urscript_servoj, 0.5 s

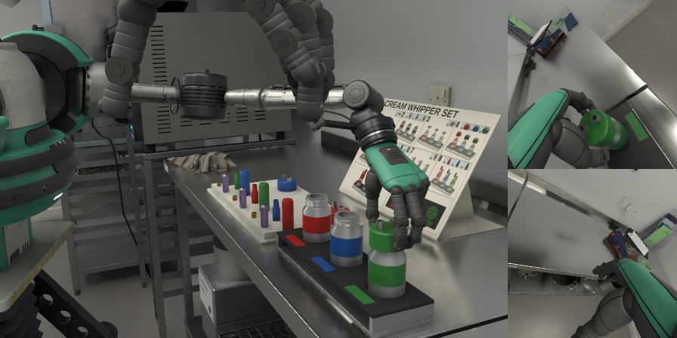R joints 121 95 -73 121 -90 101 -146, 340 -403 398, -1 0 -100, 98 -19 -1, 96, tips 15 -12 123, 21 106 124, 4 106 125, -13 107 122, -28 104 102. L joints 84 20 -80 60 101 -62 -39, 592 8 136, -1 1 -100, -30 95 2, 60, tips 16 -9 124, 25 -85 125, 5 -85 125, -10 -42 57, -22 -41 51. Torso joints 344. Base. Camera 351 -692 426, 5 97 -25, 100 -6 -3
servoj([2.1054, 1.6635, -1.2684, 2.1110, -1.5786, 1.7603, -2.5504]) # right
rq_move(0) # right
set_thumb([0.015, -0.012, 0.123]) # right
set_index([0.021, 0.106, 0.124]) # right
set_middle([0.004, 0.106, 0.125]) # right
set_ring([-0.013, 0.107, 0.122]) # right
set_little([-0.028, 0.104, 0.102]) # right
servoj([1.4580, 0.3473, -1.4035, 1.0435, 1.7712, -1.0853, -0.6749]) # left
rq_move(95) # left
set_thumb([0.016, -0.009, 0.124]) # left
set_index([0.025, -0.085, 0.125]) # left
set_middle([0.005, -0.085, 0.125]) # left
set_ring([-0.010, -0.042, 0.057]) # left
set_little([-0.022, -0.041, 0.051]) # left
set_torso([0.344])
set_base([0.000, 0.000, 0.0000])

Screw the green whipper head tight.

servoj([2.1014, 1.6682, -1.2730, 2.1173, -1.5812, 1.7536, -2.5491]) # right
servoj([1.5639, 0.4349, -1.6190, 1.4368, 1.1076, -1.0019, 0.7940]) # left
rq_move(88) # left
set_thumb([0.015, -0.008, 0.124]) # left
set_index([0.023, -0.086, 0.125]) # left
set_middle([0.006, -0.086, 0.125]) # left
set_ring([-0.010, -0.041, 0.065]) # left
set_little([-0.021, -0.040, 0.060]) # left
set_torso([0.346])
set_base([0.000, 0.000, -0.0001])
